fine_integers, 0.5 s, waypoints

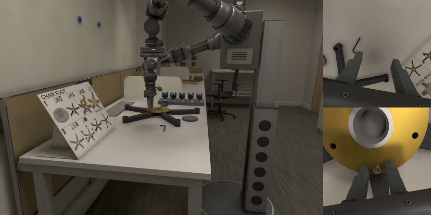R 589 -154 55, 0 -1 -100, 17 99 -1, 30. L 450 280 332, 0 0 -100, 89 46 0, 50. Base. Camera 142 1365 429, 23 -94 -24, -97 -23 0
58947,-15357,5470,2674,31294,-87,2974,45047,27981,33203,-16390,-26799,-24,4999,0,0,0

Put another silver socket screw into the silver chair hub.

58863,-15457,6870,2656,31287,-69,2974,45027,27995,33214,-16391,-26801,-26,4999,1,-2,-1
